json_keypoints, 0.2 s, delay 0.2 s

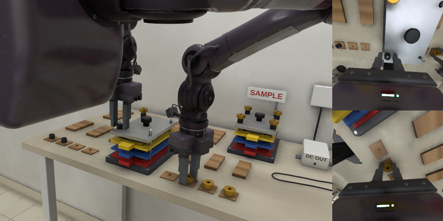R 354 -167 18, 0 0 -100, 92 -38 0, 25. L 366 54 108, 0 0 -100, -1 -100 0, 30. Base. Camera -201 -371 354, 86 43 -28, 46 -89 6
{"right": {"points": [353.6, -167.8, 138.0, 332.8, -158.8, 18.0, 374.5, -176.0, 18.0]}, "left": {"points": [366.2, 54.0, 227.9, 365.9, 29.1, 107.9, 366.4, 79.0, 107.9]}, "base": [0.0, 0.0, 0.000]}

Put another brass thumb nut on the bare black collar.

{"right": {"points": [354.5, -164.9, 181.8, 345.4, -160.7, 61.9, 363.9, -168.3, 61.8]}, "left": {"points": [366.2, 56.6, 242.3, 365.5, 31.7, 122.3, 366.5, 81.6, 122.3]}, "base": [0.2, 0.0, 0.000]}
